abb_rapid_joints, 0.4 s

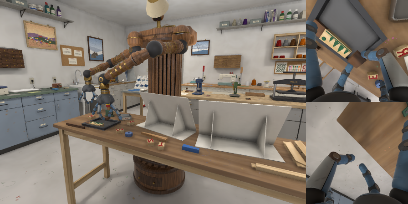R joints 107 76 -112 115 67 -76 13, 391 -608 906, 0 1 -100, 100 2 0, 25, tips 0 -22 179, 146 0 158, 0 22 179, -146 0 158. L joints 1 84 -118 78 91 -61 79, 641 -143 882, -1 -1 -100, -100 -2 1, 41, tips 0 30 179, 135 0 166, 0 -30 179, -135 0 166. Torso joints 449. Base. Camera 1492 707 1236, -86 -46 -20, -47 88 0
T_ROB_R: MoveAbsJ [107.1,75.9,-112.4,115.2,67.3,-76.1,12.5], vmax, fine, tool0;
T_ROB_R: g_MoveTo 24.6;
T_ROB_R: Set_thumb [0.0,-22.0,178.7];
T_ROB_R: Set_index [145.7,0.0,157.7];
T_ROB_R: Set_middle [-0.3,22.2,178.9];
T_ROB_R: Set_ring [-145.8,0.0,157.6];
T_ROB_L: MoveAbsJ [0.6,84.4,-118.0,77.5,90.6,-61.1,78.9], vmax, fine, tool0;
T_ROB_L: g_MoveTo 40.6;
T_ROB_L: Set_thumb [0.0,29.8,179.0];
T_ROB_L: Set_index [135.2,0.0,165.7];
T_ROB_L: Set_middle [-0.2,-30.4,178.5];
T_ROB_L: Set_ring [-134.8,0.0,165.9];
Set_torso [449.2];
Set_base [0.0,0.0,0.0];

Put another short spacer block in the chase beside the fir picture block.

T_ROB_R: g_MoveTo 24.5;
T_ROB_R: Set_index [145.8,0.0,157.6];
T_ROB_R: Set_middle [-0.3,22.4,178.7];
T_ROB_R: Set_ring [-145.8,0.0,157.5];
T_ROB_L: MoveAbsJ [0.6,83.8,-118.3,77.4,89.6,-60.5,79.8], vmax, fine, tool0;
T_ROB_L: g_MoveTo 25.6;
T_ROB_L: Set_thumb [0.0,26.4,177.3];
T_ROB_L: Set_index [135.3,0.0,166.5];
T_ROB_L: Set_middle [-0.2,-26.3,177.0];
T_ROB_L: Set_ring [-134.9,0.0,165.8];
Set_base [-0.2,0.2,0.0];
